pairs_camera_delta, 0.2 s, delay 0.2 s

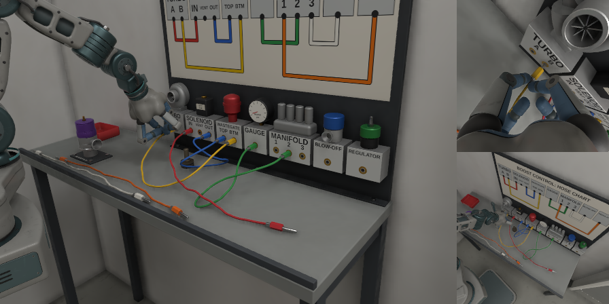R -182 -60 1129, 34 60 73, 78 25 -57, 20, tips 0 -19 162, 0 0 151, 0 20 124, -21 0 124. Base. Camera 431, -5 -93 -36

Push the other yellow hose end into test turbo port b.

position x=+4 y=-4 z=+3 rotation rx=+0.1 ry=+0.1 rz=+0.0 grip=-15 thumb thumb_x=+0 thumb_y=+26 thumb_z=-15 index index_x=+4 index_y=+0 index_z=+2 middle middle_x=+0 middle_y=+1 middle_z=+1 ring ring_x=+0 ring_y=+0 ring_z=+0 | base forward=+0 left=+0 turn_left=+0.0
